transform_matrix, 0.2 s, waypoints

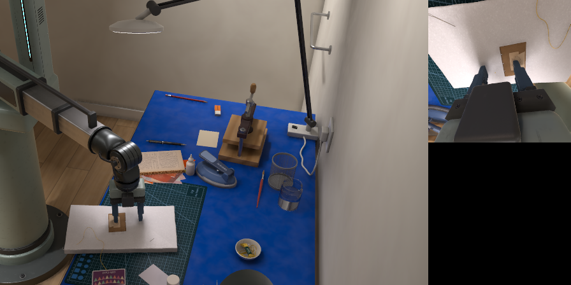R 439 651 34, 0 0 -100, 32 -95 0, 58. Camera 1457 980 1119, -79 -8 -60, -16 98 8
matrix: 0.946 0.324 0.004 0.439 0.324 -0.946 0.002 0.651 0.005 0.000 -1.000 0.034; gripper: 0.058

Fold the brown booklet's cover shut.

matrix: 0.946 0.324 0.004 0.437 0.324 -0.946 0.004 0.645 0.005 -0.002 -1.000 0.040
